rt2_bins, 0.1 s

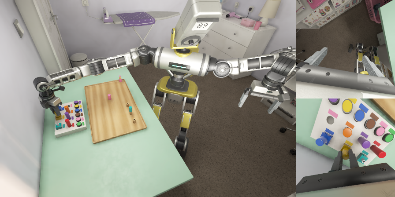R 449 -633 78, 0 0 -100, 9 100 0, 20. L 282 372 297, 0 0 -100, 0 -100 0, 110. Base. Camera 901 56 781, -71 -21 -67, -30 95 3

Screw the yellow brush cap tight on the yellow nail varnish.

0 128 128 128 128 128 128 175 128 128 128 128 128 128 0 128 128 128
